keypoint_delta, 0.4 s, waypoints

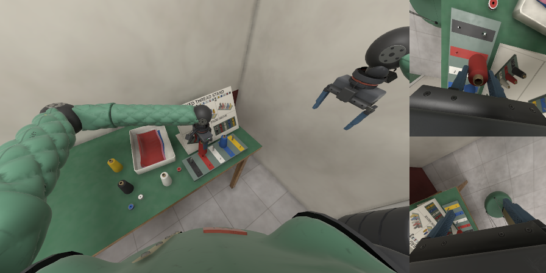R 451 333 373, 0 100 0, 43 0 -90, 110. L -14 604 445, 0 100 0, -55 0 84, 42. Base. Head -8 50. Camera 745, 0 77 64, 100 0 0

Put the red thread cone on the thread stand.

R500500500 L500530500503500495497500505 B500500500
